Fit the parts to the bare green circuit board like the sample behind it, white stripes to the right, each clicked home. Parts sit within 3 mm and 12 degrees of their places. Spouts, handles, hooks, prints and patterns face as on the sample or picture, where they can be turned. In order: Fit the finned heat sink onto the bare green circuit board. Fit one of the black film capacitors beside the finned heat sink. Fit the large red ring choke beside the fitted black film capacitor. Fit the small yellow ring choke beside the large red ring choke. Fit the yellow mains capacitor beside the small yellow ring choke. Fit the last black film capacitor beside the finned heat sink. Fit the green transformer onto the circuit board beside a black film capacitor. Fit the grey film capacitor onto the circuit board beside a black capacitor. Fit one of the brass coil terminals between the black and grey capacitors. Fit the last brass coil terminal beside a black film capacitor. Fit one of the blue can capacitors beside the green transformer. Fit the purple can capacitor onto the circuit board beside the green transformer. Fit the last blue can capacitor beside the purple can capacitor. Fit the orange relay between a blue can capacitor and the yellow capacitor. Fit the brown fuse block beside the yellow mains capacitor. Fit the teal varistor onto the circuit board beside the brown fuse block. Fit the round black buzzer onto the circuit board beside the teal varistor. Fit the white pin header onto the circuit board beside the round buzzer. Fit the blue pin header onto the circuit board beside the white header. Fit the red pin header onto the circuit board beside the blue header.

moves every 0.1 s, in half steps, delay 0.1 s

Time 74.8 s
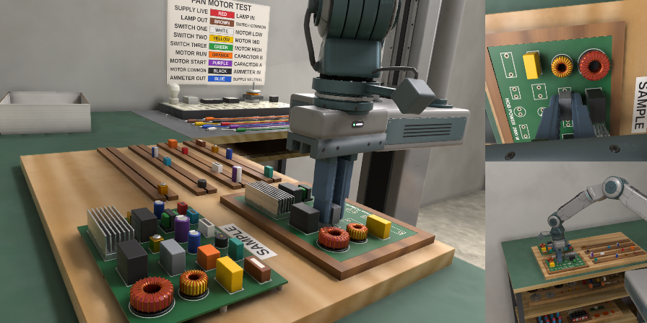C514 R528542354500600500417500444012e537438430

hold
R500504500
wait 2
R500516500
R500526500
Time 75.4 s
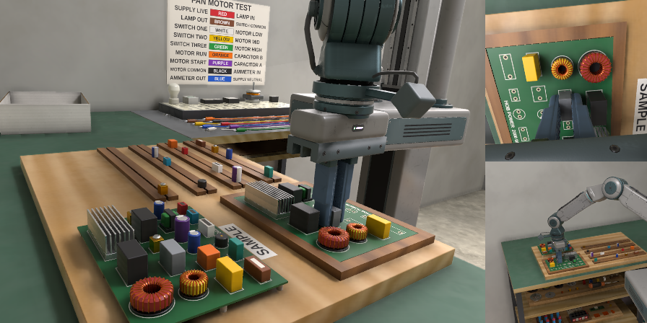C514 R528542354500600500417500444012e537439430

R499536502
R500544500
R500546500502500501500
hold
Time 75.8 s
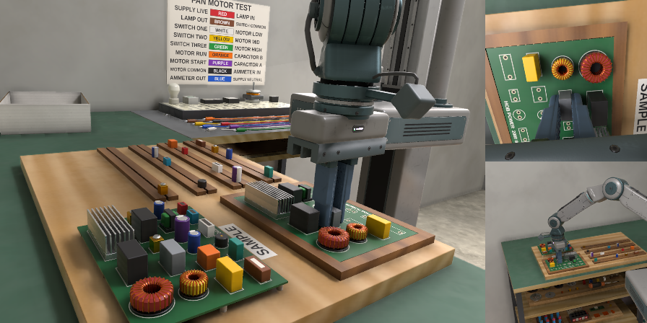C514 R528543354500600500417500445012e537440429

hold
R499524502
R499506502502500501510
R499500502500500500509
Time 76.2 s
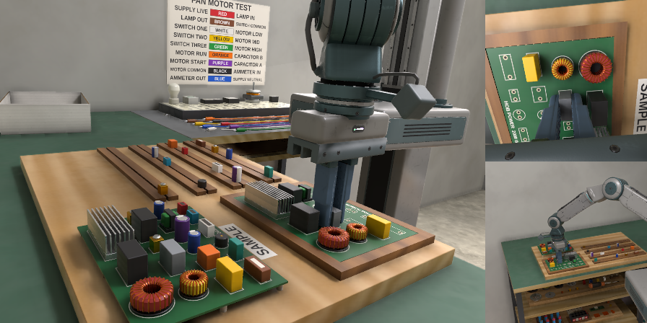C514 R528543355500600501417500445022e537439430

hold
hold
hold
hold
hold
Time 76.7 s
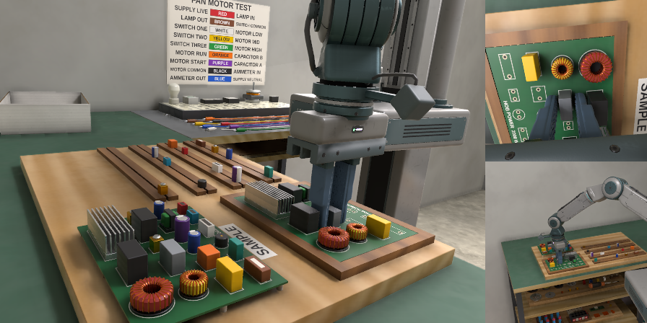C514 R528543355500600500417500444021e537439430

R500476500
R500454500
R495444502
R483452506
